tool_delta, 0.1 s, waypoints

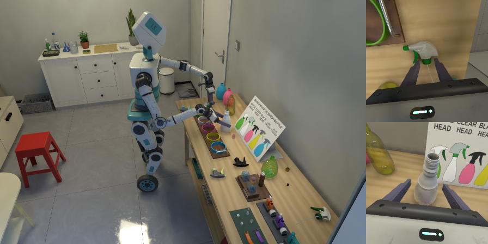R 314 1160 1667, 81 56 18, 21 1 -98, 108. L 225 1206 2039, 11 99 3, -25 0 97, 50. Base. Camera 1239, -1 57 82, 100 2 0

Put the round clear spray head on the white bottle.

R500501517501500499500 L501500512500501501500 B500500500
